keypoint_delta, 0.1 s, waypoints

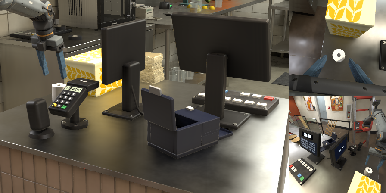R -363 501 1920, 12 96 23, 87 1 -49, 84. Camera 625, 0 30 96, 100 -1 0

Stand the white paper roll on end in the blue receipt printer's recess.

R507530507500500499500500499
